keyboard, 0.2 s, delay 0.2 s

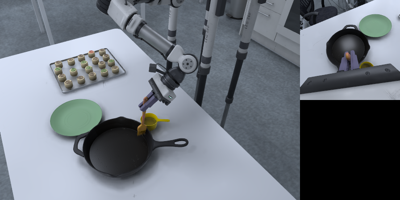R -25 661 674, -69 68 -24, -33 -1 94, 6. Base. Camera 1590, 0 68 73, 100 0 0

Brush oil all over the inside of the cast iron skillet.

> d2 s36 x6
